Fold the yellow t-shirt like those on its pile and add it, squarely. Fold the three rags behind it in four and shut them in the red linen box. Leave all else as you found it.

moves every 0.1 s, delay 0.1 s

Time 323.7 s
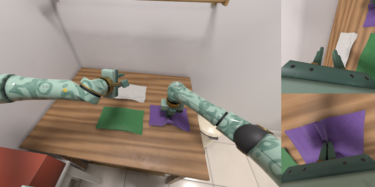C549 R539650339500600500599500486003e582587281 L478596358532549581493587451030e392552297 E506549

R500477500
R500477500
R500477500
R500478500
R500478500
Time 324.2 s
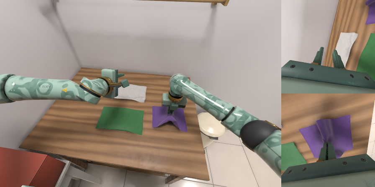C549 R539638339500600500599500486003e585583283 L478596358532549581493587451030e392552297 E506549

R500478500
R500477500
R500478500
R500478500
R500478500
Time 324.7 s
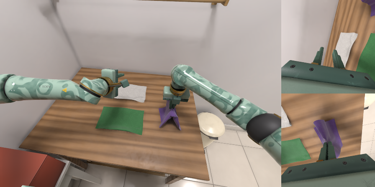C549 R540627339500600500599500486003e588577286 L478596358532549581493587451030e392552297 E506549

R500478500
R500478500
R500478500
R500477500
R500479500
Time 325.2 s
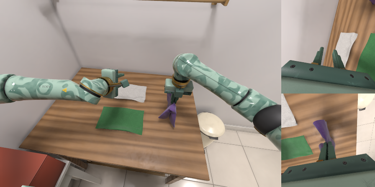C549 R539615339500600500599500486003e590570289 L478596358532549581493587451030e392552297 E506549

R500487499
R500495499
hold
hold
hold
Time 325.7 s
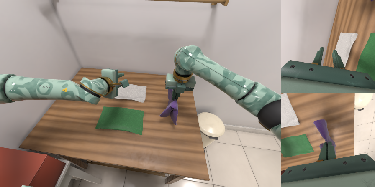C549 R539611339500600500599500486003e590568290 L478596358532549581493587451030e391552297 E506549

R500499500
hold
hold
hold
hold
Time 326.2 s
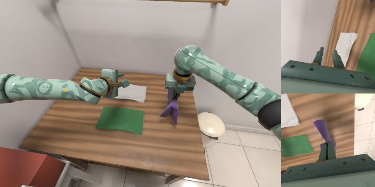C549 R539611339500600500599500486003e590568290 L478596358532549581493587451030e392552297 E506549

hold
hold
hold
hold
hold
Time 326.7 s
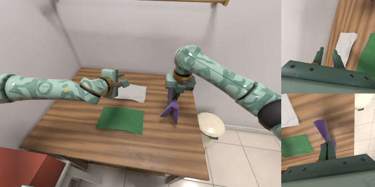C549 R539611339500600500599500486003e590568290 L478596358532549581493587451030e392552297 E506549

R498500499501500506500
R496501500502500512500e508516488
R497502500502500515500
R497503500502500515500
R496503500502501516500
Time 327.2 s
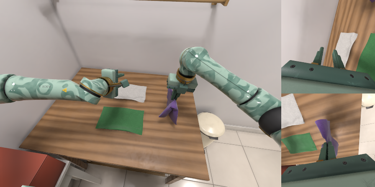C549 R538611339484599502598516486003e594574285 L478596358532549581493587451030e391553297 E506549

R496504499502501516500
R497504499502500515500
R497504500502500515500
R498505500502500515500
R498506500503500515500
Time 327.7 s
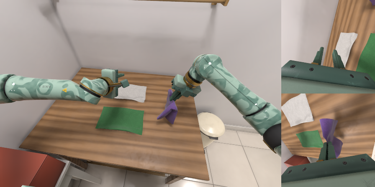C549 R537613340460592505591540487003e597581278 L478596358532549581493587451030e391553297 E506549

R498507499503500515500
R498509499502500516500
R500512499502501516500e497520482
R501515499502501515500
R502516499502500515500
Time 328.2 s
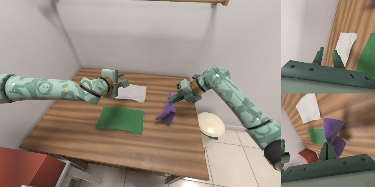C549 R536618340437577509576564489003e598590269 L478596358532549581493587451030e392553297 E506549

R503515499502500514500
R505515498502500511500
R508515497501500507500
R511515497501500504500
R514515498501500503500
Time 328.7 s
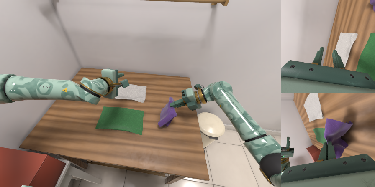C549 R539626339422562511561579491003e596596262 L478596358532549581493587451030e392553297 E506549

R516515497500500503500
R516513497
R511508498500500501500
hold
hold
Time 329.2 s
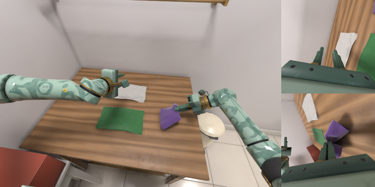C549 R546633338419558511558581492003e597598260 L478596358532549581493587451030e391553297 E506549

hold
R507503498
R515507497500500499500
R519509497
R518509497500500499500
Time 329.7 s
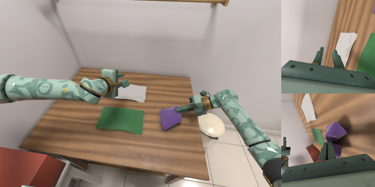C549 R550635338420559511558581492003e598597259 L478596358532549581493587451030e392553297 E506549

R517509497
R517510497500500498500
R518511497500500497500
R518511497499500496500
R517511497499500495500
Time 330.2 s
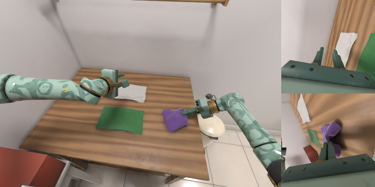C549 R559641336422562511561579492003e600596259 L478596358532549581493587451030e392553297 E506549

R517512497499500494500
R517513497499500494500
R516512497499500494500
R510508498500500496500
hold
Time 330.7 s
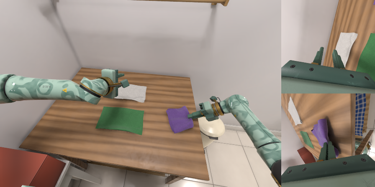C549 R568647335429569510568572490003e601595259 L478596358532549581493587451030e391553297 E506549

hold
R500499500
hold
R500494499 L502499497500500500510
R498481499 L508499491501500500500
R497469498 L513500485501499499500
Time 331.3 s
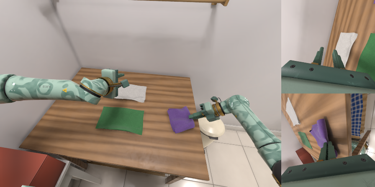C549 R568646335429570510569572490003e603595258 L479596357532549581493587451040e392553298 E506549

R497465497 L515500482501499499500
R498465497e511493495 L515501482501499499500
R498464496 L515502483
R499465495 L516501483501499499500
R499466495 L515501482
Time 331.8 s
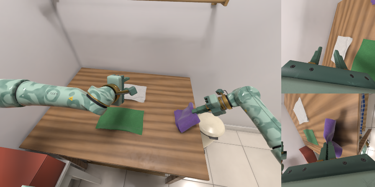C549 R567628333429570510569572490003e610590255 L486597349531547582495588452040e398559300 E506549

R499466495 L515501482501500499500e514510505
R500466493500498500500 L515502483501500499500e515511505
R501467492500496500500 L515503483501499499500e517513505
R502466491500495501500 L515504483501499499500
R503466489500495501500 L515504483501499499500
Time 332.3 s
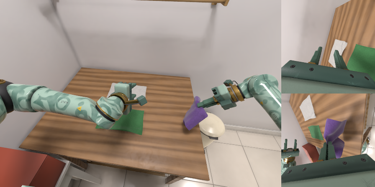C549 R567612330429570509570571492003e615584254 L494598340531545583497588453040e405564302 E506549

R505467488500496500500 L515505483501499499500
R506468487500496500500 L515505482501499499500
R507467486500495501500 L515506482502499499500
R508468485500495501500 L515507483
R509468484500495501500e511483495 L514508483501499499500
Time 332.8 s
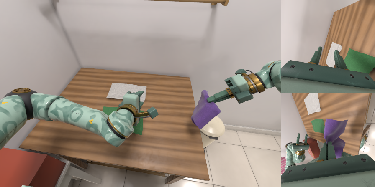C549 R569595324429570503570571497003e622575253 L501600331531543585500589455040e414573302 E506549

R510468483500496500500e510483495 L514508483
R510469482500495500500 L515508482501500499500
R509474484500496500500 L513507485501500499500
R505485491 L507504492
hold
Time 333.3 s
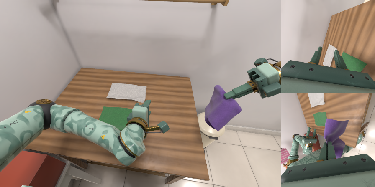C549 R574579315429570498570571503003e628565250 L509605323531541586502590456040e424583299 E506549

hold
hold
hold
B500499501
B499499507
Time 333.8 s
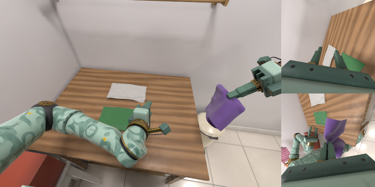C549 R574578315428570497570572503003e628565250 L509605322531541586502590456040e424583299 E506549

B497499515
B496499523
B495498530
B494497538
B492496546
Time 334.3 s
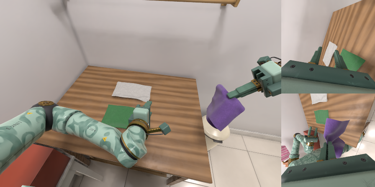C549 R574578314428570497570572503003e628565251 L509605322531541586502590456040e423583298 E506549

B491496552
B490496558
B489495564
B488495571
B488494574
